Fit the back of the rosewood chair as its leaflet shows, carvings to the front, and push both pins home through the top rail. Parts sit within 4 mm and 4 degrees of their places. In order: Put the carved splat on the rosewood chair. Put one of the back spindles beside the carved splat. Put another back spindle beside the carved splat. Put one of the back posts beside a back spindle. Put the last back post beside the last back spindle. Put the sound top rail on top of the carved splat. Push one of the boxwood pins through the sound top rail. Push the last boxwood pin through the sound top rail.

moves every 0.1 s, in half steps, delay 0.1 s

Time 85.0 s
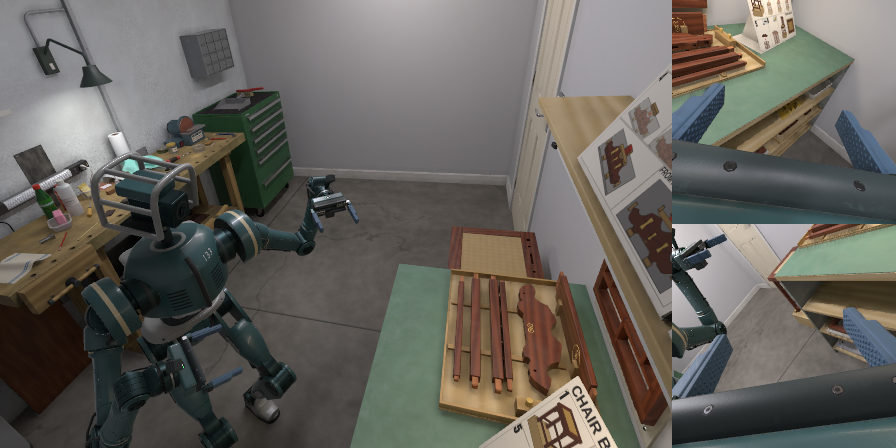C533 R416677399575523562552539424110e331725373 L485660498534524409407496464110e441716558

hold
L497512507504498501500
L496532519509498504500
L495558536518494509500
L494580552525490513500
L495588564529486514500e444512528
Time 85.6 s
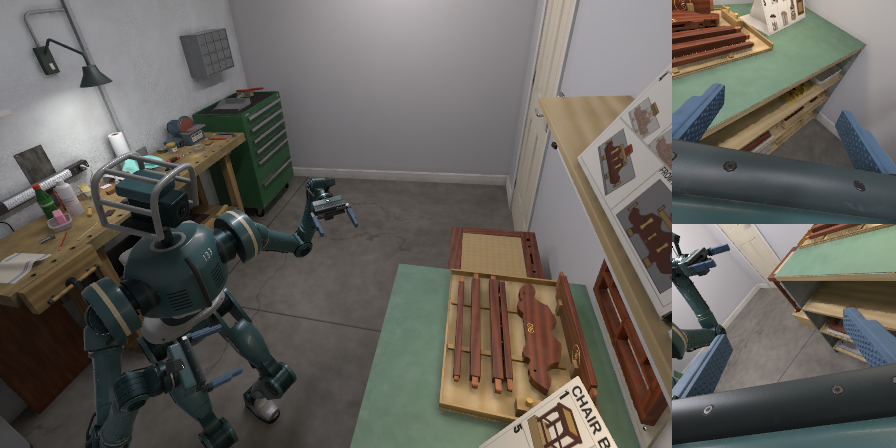C533 R416677399575523562552539424110e331725373 L484669504535535413408496461110e438718559

L496588570531486514496e424496550
L497584576533486514500e421486555
L498580580533486512500e421476553
L498578582533488514500e425466552
L499574586533490514500e431456551
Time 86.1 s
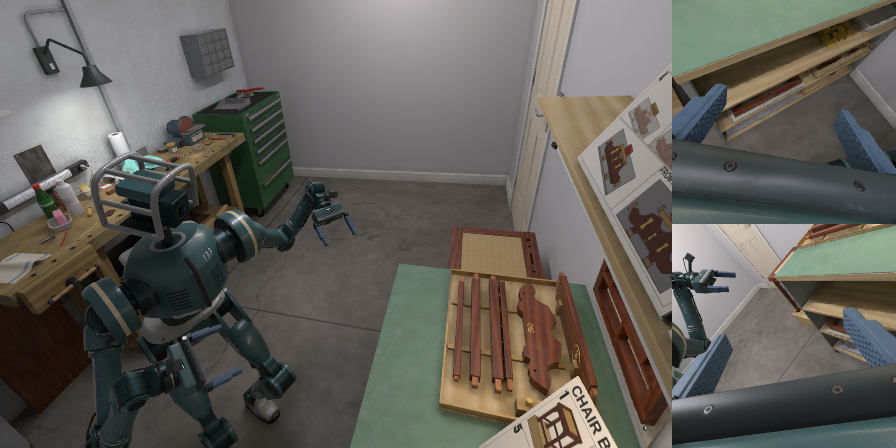C533 R416677399575523562552539424110e331725373 L483692524540562433414498448106e419718570

L502570589533490514500e443458540
L502566589531490514500e462468526
L501554577527492513500
L501536557520494510500
L501520535511496506500
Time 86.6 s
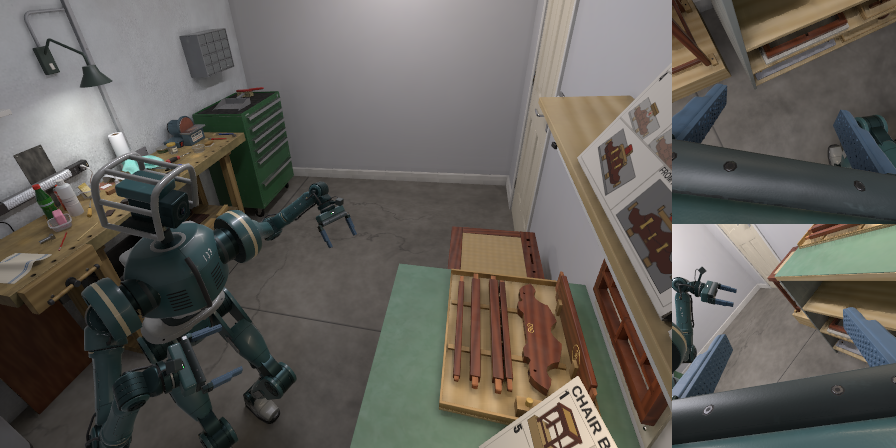C533 R416677399575523562552539424110e331725373 L484709547535583456419503442106e406709579

L500508512505498503500
hold
hold
L500500500
R500496500 L500496500
R500486500e498486500 L500486500e500488498
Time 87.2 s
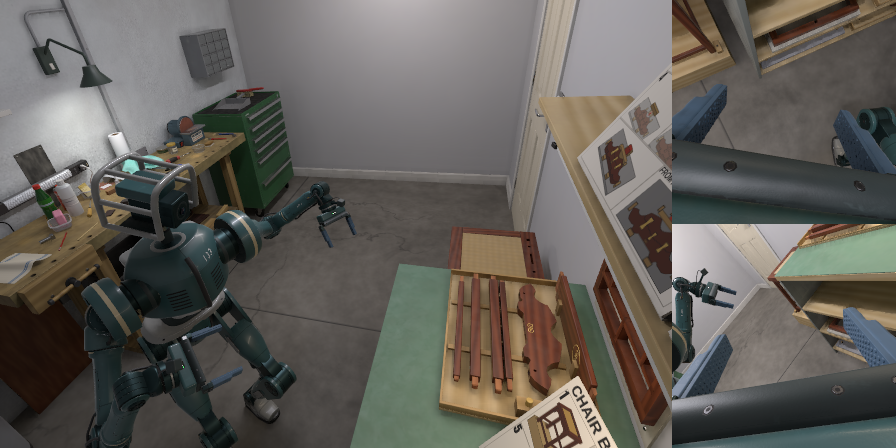C533 R416677399575523562552539424110e331725373 L484711550534585459419504441106e405708580

R500474500e498472502 L500474500e498472498
R500462500e498462502 L500462500e498462498
R500454500e502456498 L500454500e502456502
R500446500e505452493 L500446500e505454503
R500452500e503454495 L500452500e502456502
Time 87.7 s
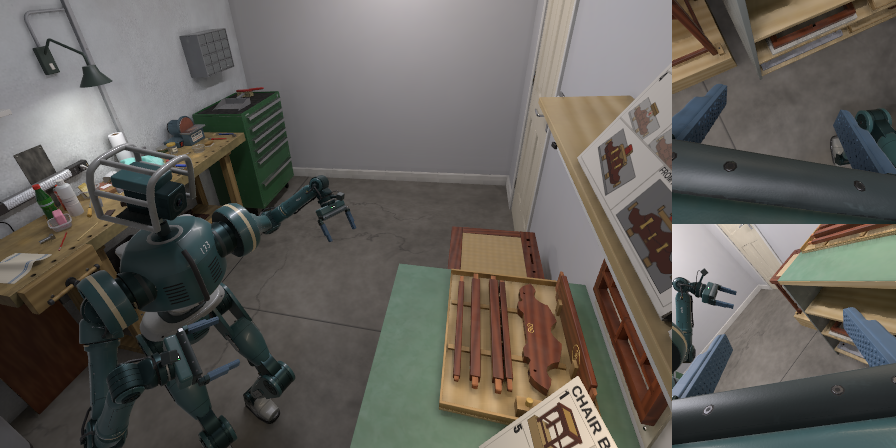C533 R416668399575523562552539424110e332717373 L484702550534585459419504441106e406700580

R500458500e500458500 L500458500e500460500
R500460500e498460502 L500460500e500460498
R500460500e498460502 L500460500e498458498
R500456500e500458500 L500456500e498456500
R500456500e500458500 L500456500e500458500
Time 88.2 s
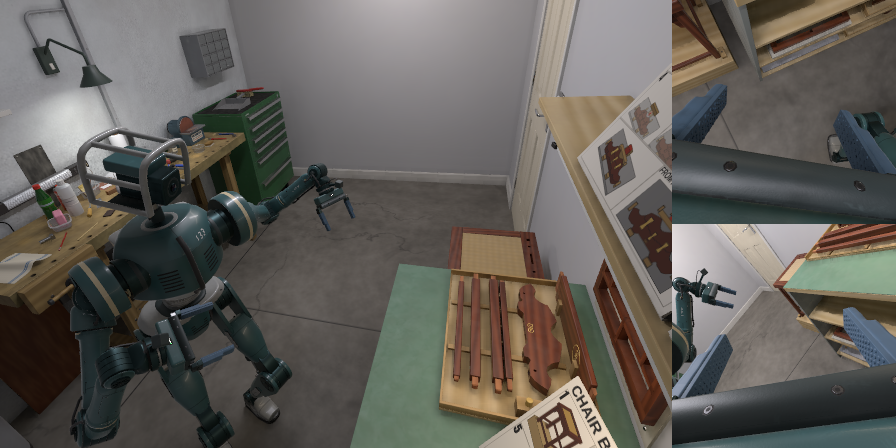C533 R416656398575523562552539424110e332705372 L484690549534585459419504441106e406688580

R500456500e500458500 L500456500e500458500
R500458500e500458500 L500458500e498458500
R500458500e500458500 L500460500e498458500
R500460500e498458500 L500460500e498460500
R500464500e496462503 L500464500e498460498
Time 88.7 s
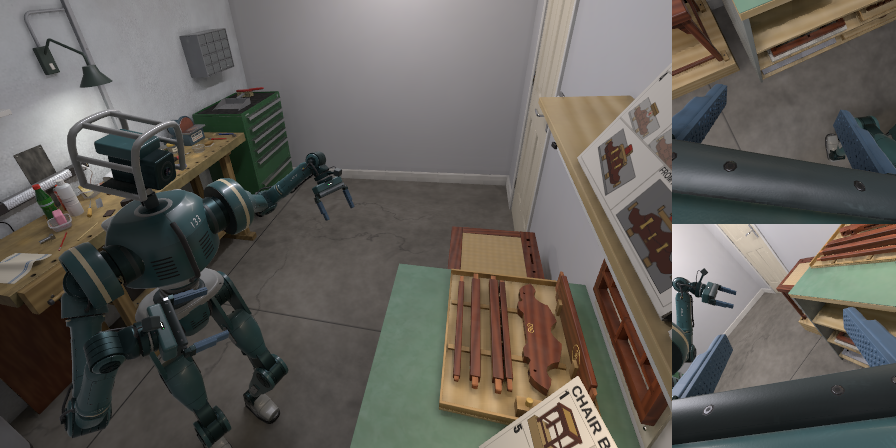C533 R416644398575523562552539424110e332694372 L484678549534585459419504441106e406676580

R500472500e493466507 L500472500e493464497
R500484500e495480507 L500484500e493478497
hold
hold
hold
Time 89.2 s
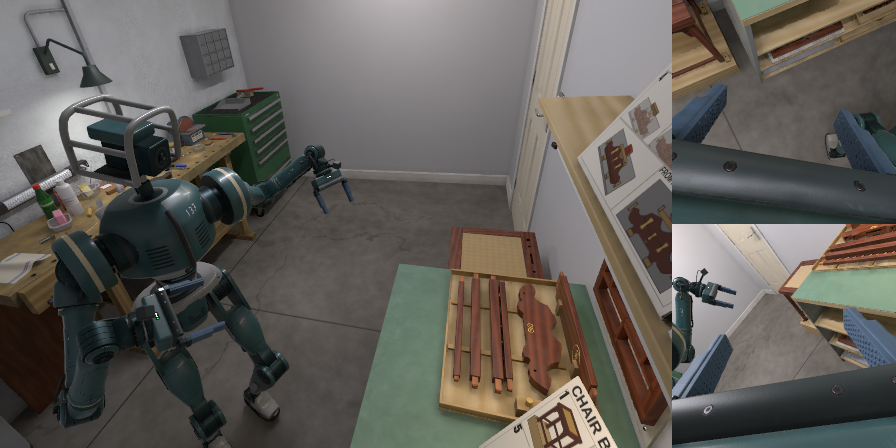C533 R416638399575523562552539424110e331687374 L483672550534585459420504441106e405669580

hold
hold
B501501498
B503504491
B507508481
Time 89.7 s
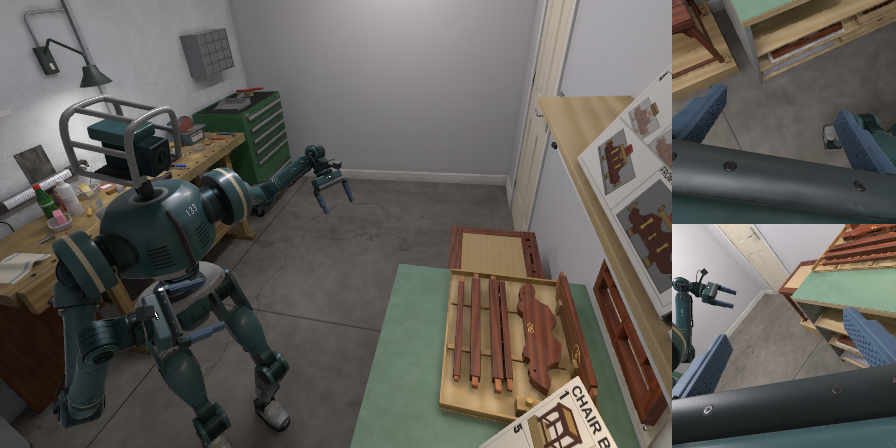C533 R416638398575523562551539423110e331687374 L484672549534585459419504441106e405669580

B511512471
B515515461
B518519452
B522522444
B524525438
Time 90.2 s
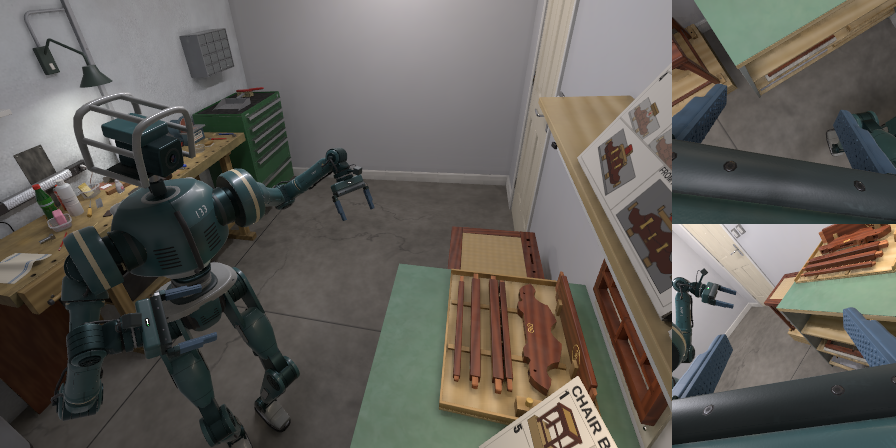C533 R415638391583523551540539417110e328687378 L504672531528585455412504453106e427669574

B527527432
B529528427
B530529423
B531530420
B532531419
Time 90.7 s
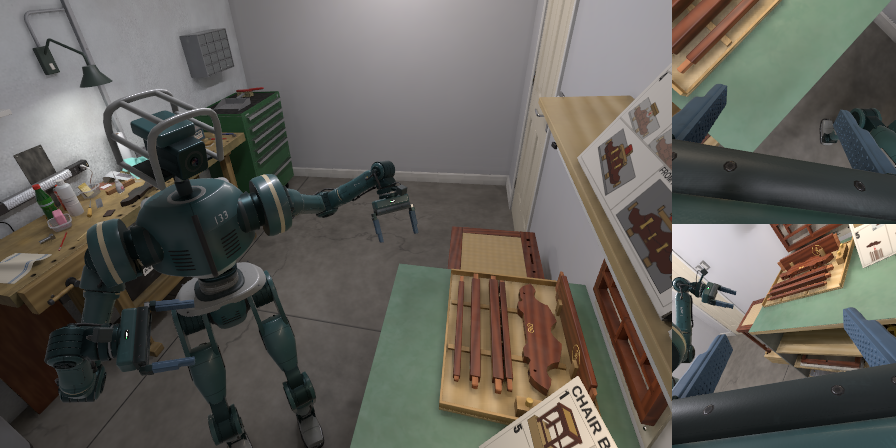C533 R411638377594523526516539409110e324687388 L534672488514585449402504478106e470669551

B532531420
B531530422
B529529424
B528528428
B526526434
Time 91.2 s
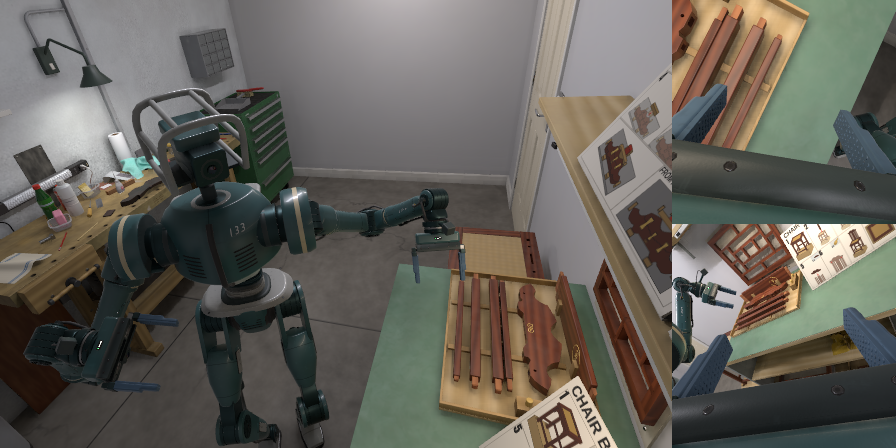C533 R403638364597523498489539408110e322687400 L552672434499585447400504508106e510669513

B523523440
B520520447
B517517456
B513514465
B509511475
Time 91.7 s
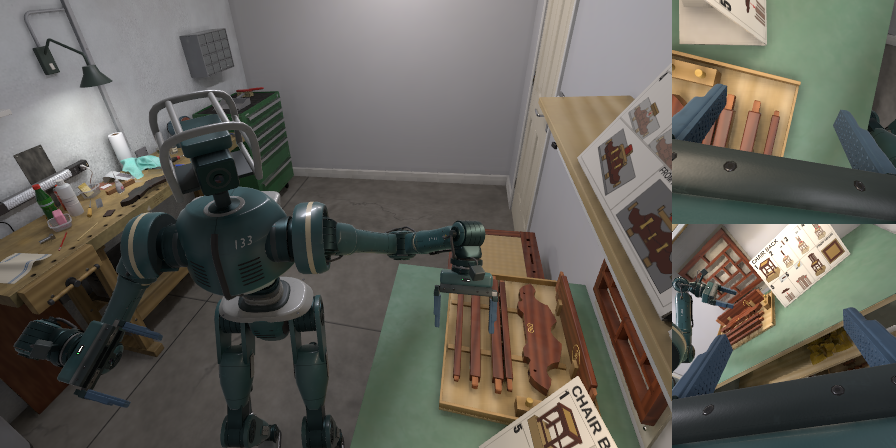C533 R395638357595523478471539413110e323687409 L555672395488585449404504528106e531669478

B505507485
B502503494
B502506499
B503513500
B504518500
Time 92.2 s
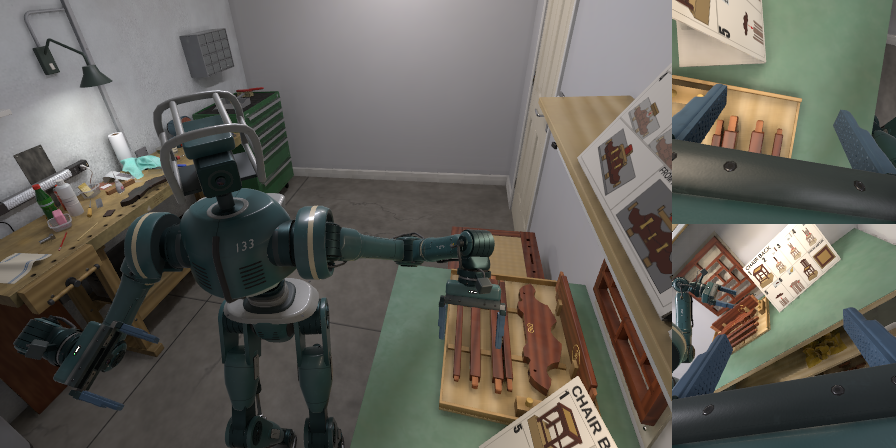C533 R394638356594522474467539414110e324687411 L556672388487585449405504532106e536669469

B504517500
B502509500
hold
hold
L513508510508500497500 B500500500
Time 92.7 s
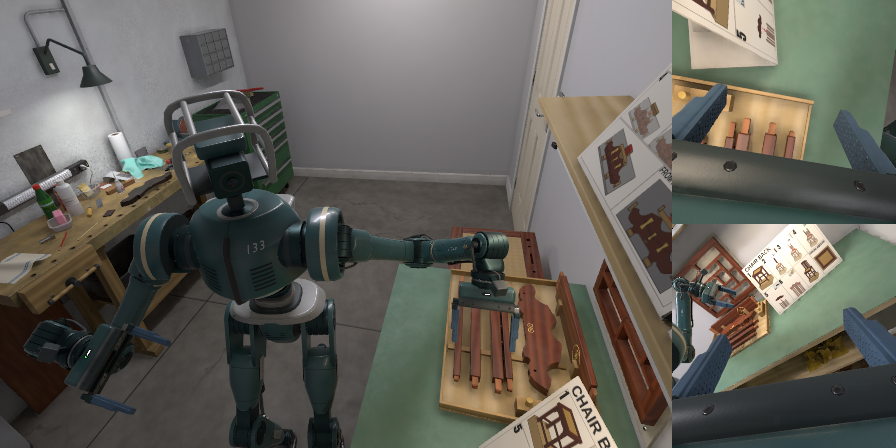C533 R400638354594523474467539414110e330687409 L562672386486585449405504532106e542669468

L532520521516500494500
L556530536526500492500
L573534547531498490500
L585536550534498487500
L593534552536498487500
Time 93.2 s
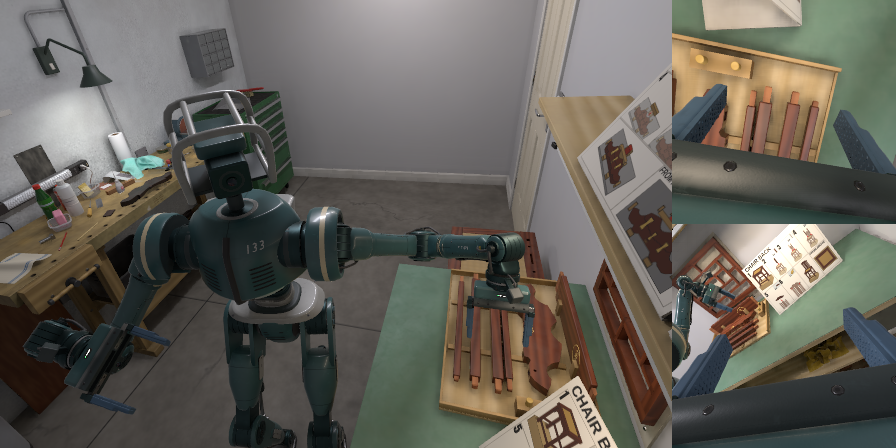C533 R400638354594523474467539414110e330687409 L575679394493594467405504532106e545664468

L597530553536498487500
L599528554537498486500e528462477
L601526553537498486500e526474466
L601522553536498487500e526480457
L600520555538498488500e525480452
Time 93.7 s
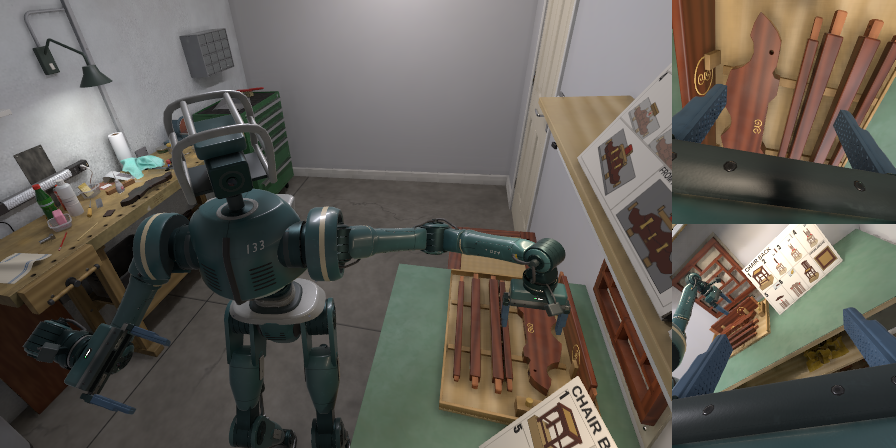C533 R400638354594523474467539414110e330687409 L602686409504600500405503532106e552653463

L600518557538498488500e526480446
L596514555537498490500e522482440
L586512553534498491500e520478439
L564508543528498491500
L542502529518500493500
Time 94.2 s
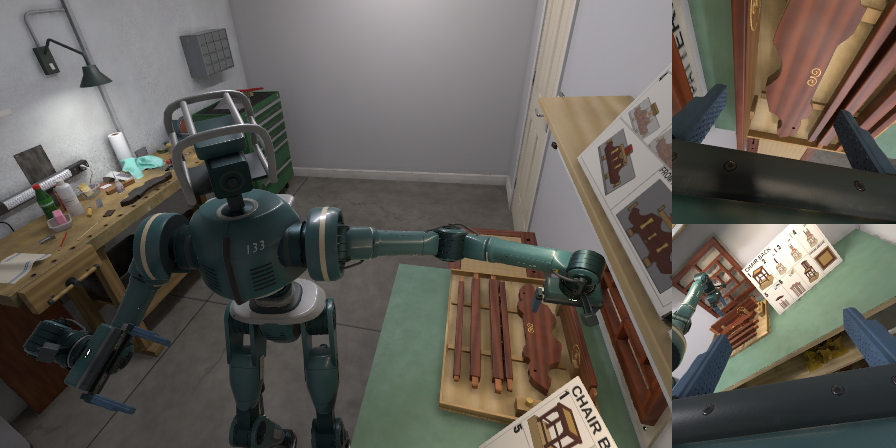C533 R400638354594523474467539414110e330687409 L626691423510594533405500531106e558648448

L520500513511500496500
L507500503
hold
hold
L499516502
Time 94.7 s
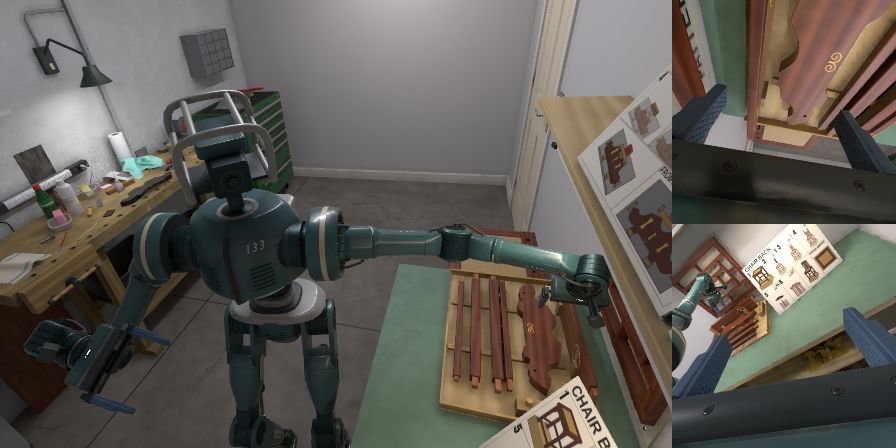C533 R400638354594523474467539414110e330687409 L630691426512591539405500531106e560645444

L501534503
L500548504
L501556507
L501560507
L501558507
